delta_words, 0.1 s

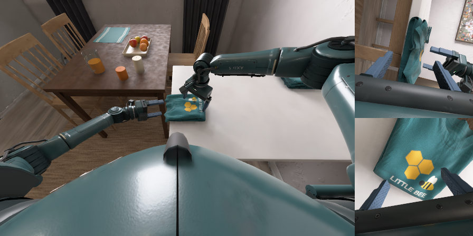R 85 447 416, -4 100 7, -76 -8 65, 108. L -89 488 413, 91 20 36, 21 -98 0, 85. Base. Head 0 54. Camera 1284, 0 81 58, 100 0 0

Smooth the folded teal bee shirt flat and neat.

R left 7 up 1 near 1 tipaway 1 ccw 9 tipright 2 L right 0 tipaway 0 B500500500
